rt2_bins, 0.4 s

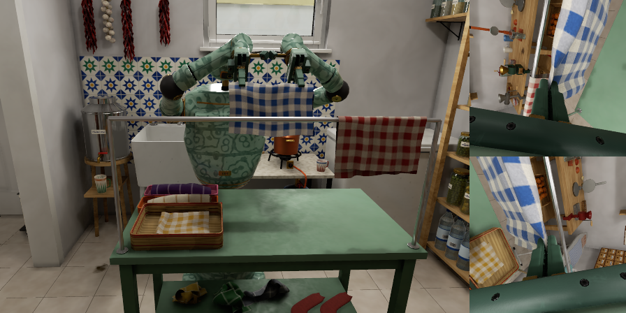R 539 46 500, 82 -1 -58, 58 0 82, 3. L 533 237 501, 81 1 -59, -59 0 -81, 2. Base. Camera 1602 -26 596, -95 5 -30, 4 100 2

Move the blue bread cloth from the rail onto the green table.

0 120 131 98 128 137 128 248 119 131 98 128 137 128 248 128 128 128
